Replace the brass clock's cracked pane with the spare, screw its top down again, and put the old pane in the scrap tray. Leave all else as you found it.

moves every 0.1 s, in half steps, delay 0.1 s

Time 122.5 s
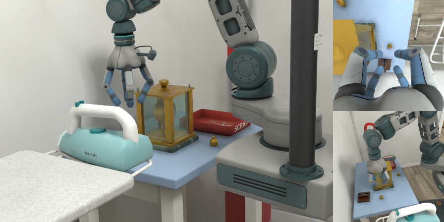C515 R468599644501600499401500483047t500467657i534500657m500533658r467500657e529507618

R495602497
R500590498
R502556500
R500522502
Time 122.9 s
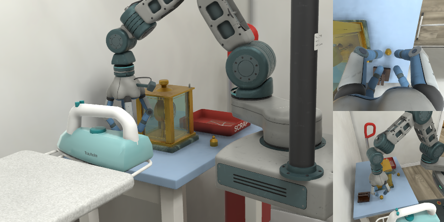C515 R466620643500600500401500483047t500467657i534500657m500533658r467500657e520512621

R500506502
hold
hold
hold
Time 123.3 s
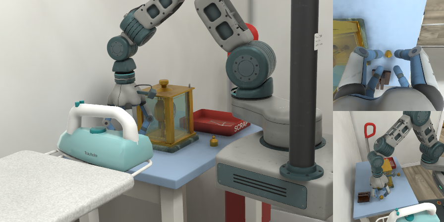C515 R466624643500600500401500483047t500467657i534500657m500533658r467500657e518513622

hold
R502522500t500504500i496500500m500494499r504500500
R502544500
R500546500t500504500i496500500m500495500
R500534500t500504500i496500500m500496500r504500500
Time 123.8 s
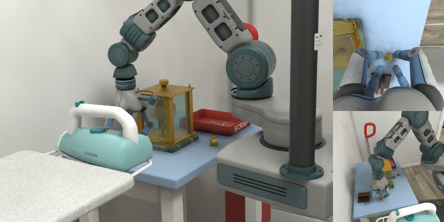C515 R467629643500600500401500483039t500470657i531500657m500529657r470500657e516515622

R500524500t500504500i496500500m500496500r504500500e493514509
R500518500t500504500i496500500m500495500r504500500
R500510500t500504500i496500500m500496500r504500500
Rt500504500i496500500m500496500r504500500
